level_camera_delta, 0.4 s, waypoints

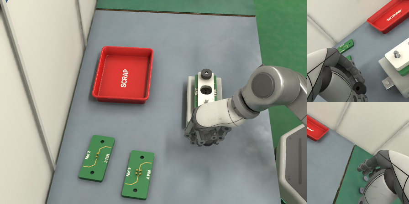R 285 659 1119, 0 100 0, -98 0 21, 104, tips 9 -10 133, 25 112 135, 7 113 135, -11 113 131. L 129 827 609, 1 100 0, 100 -1 -7, 20, tips 15 -32 134, 25 -67 135, 7 -69 135, -11 -46 60. Camera 883, 0 75 66, 100 0 0

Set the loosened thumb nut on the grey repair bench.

R499500500t500500500 L500540500500500500486t499486496i499505498m500507497r500500500
